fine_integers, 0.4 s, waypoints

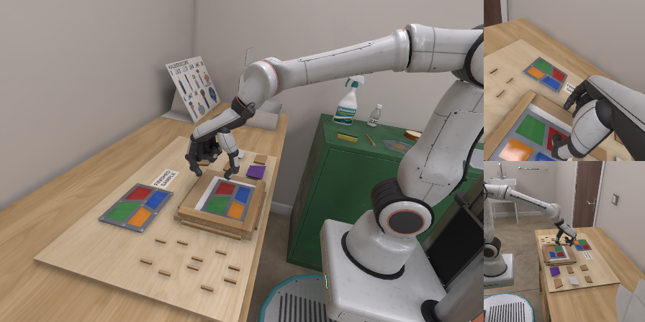R 553 3 100, -13 8 -99, 99 -2 -13, 41, tips 21 23 170, 21 110 174, 9 62 105, -14 57 94, -30 55 84. Base. Camera 391 541 484, 13 -85 -51, -97 -22 12
55256,345,10044,-21398,-20919,498,4129,2095,2332,17025,2139,11004,17389,880,6178,10535,-1429,5688,9361,-3021,5544,8429,0,0,0

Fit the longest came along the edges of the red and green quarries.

53868,659,13441,-20460,-20618,-3670,8144,2417,-511,17640,2133,13868,17783,878,6179,10547,-1442,5744,9291,-2969,5557,8429,-1,-7,-3
